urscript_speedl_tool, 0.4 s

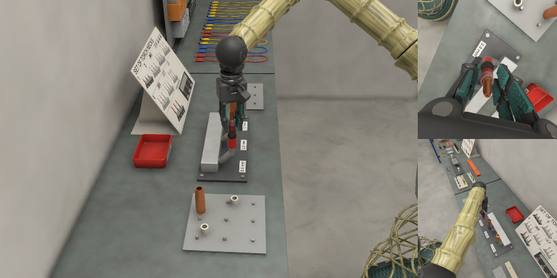R 38 696 1068, -1 100 0, -98 -1 -21, 29. Base. Camera 879, -3 58 82, 100 5 0

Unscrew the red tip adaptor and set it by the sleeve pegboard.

speedl(in_tool([0.000, 0.001, 0.000, 0.00, 0.00, 2.02]), a=5)
rq_move(187)
set_base([0.000, 0.000, 0.000])
